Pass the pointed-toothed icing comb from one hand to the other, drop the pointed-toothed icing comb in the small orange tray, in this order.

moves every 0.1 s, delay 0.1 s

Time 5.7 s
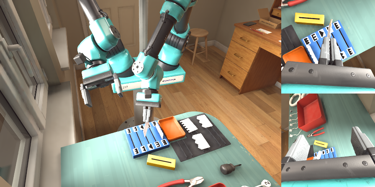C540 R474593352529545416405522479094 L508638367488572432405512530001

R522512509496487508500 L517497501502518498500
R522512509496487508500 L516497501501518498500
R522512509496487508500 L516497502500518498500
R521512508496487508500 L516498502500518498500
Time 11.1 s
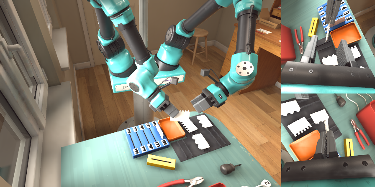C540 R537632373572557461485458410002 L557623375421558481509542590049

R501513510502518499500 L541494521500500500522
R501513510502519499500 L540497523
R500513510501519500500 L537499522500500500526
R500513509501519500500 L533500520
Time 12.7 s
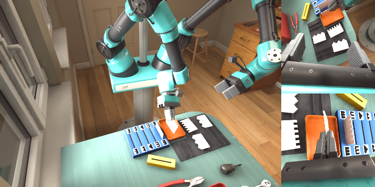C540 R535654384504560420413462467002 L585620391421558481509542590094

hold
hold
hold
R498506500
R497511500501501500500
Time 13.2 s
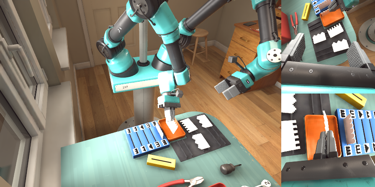C540 R535654384503559420413462468002 L585620391421558481509542590094

R497511501
R498509501500500500522
R499506500
hold
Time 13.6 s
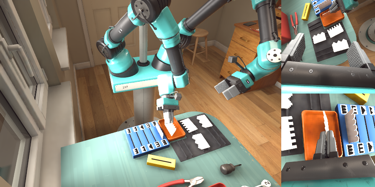C540 R533659384503560420413462469007 L585620391421558481509542590094

hold
hold
hold
R502498503500500500514
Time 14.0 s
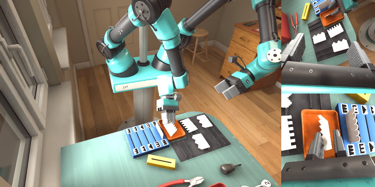C540 R533659384503560420413462469024 L585620391421558481509542590094

R505496507500500500522
R506492510
R505486511500500500521
R502476512
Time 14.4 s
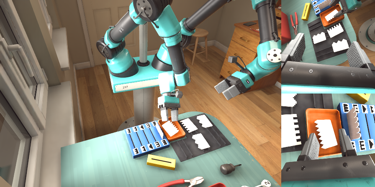C540 R535657387503560420413462469050 L585620391421558481509542590094

R499468513500500500521
R495463513
R494463512500500500525
R495471508
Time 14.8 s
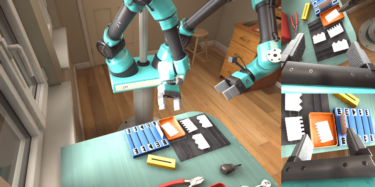C540 R534642393503559420413462469080 L585620391421558481509542590094

R497479506
R499489503
hold
R500500499
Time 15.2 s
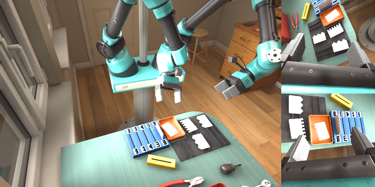C540 R533635395503560420413462469094 L585620391421558481509542590094

hold
hold
hold
hold
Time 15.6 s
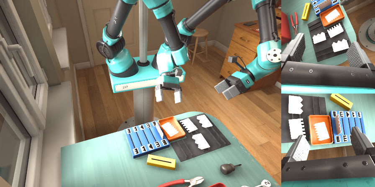C540 R533635395503560420413462469094 L585620391421558481509542590094

hold
hold
hold
hold
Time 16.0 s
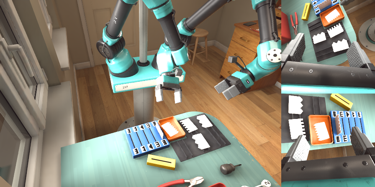C540 R533635395503560420413462469094 L585620391421558481509542590094

done
